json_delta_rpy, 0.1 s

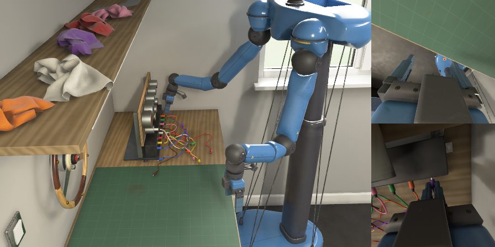R 494 -632 906, 27 -7 -96, -26 -97 0, 11. L 439 386 982, 0 0 -100, 0 -100 0, 94. Base. Camera 886 1445 1958, -21 -85 -48, -97 26 -3

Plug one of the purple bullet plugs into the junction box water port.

{"right": {"position": {"x": 3.8, "y": -0.6, "z": -0.3}, "grip": 0.00}, "base": {"forward": 0.1, "left": 0.0, "turn_left": -0.1}}
